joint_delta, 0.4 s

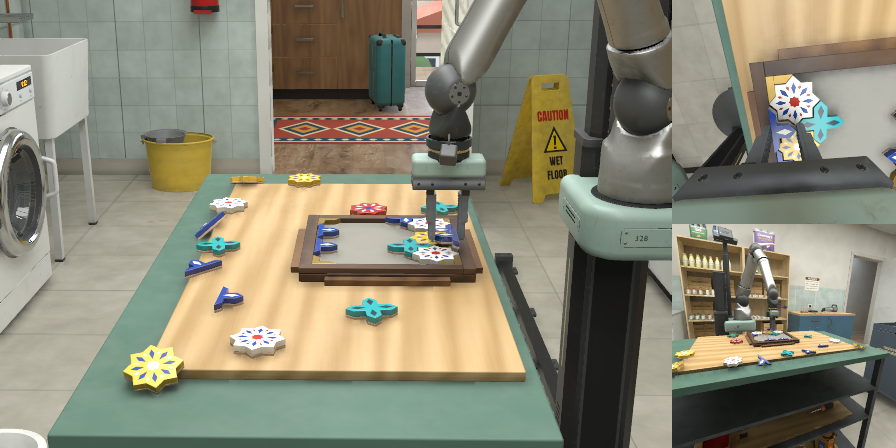R joints 56 21 -11 130 8 30 -73, 194 -345 64, 0 0 -100, -1 -100 0, 34. Torso joints 510. Camera 1588 -478 529, -95 -3 -31, -3 100 -1

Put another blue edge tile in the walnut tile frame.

R503512505499504493494466
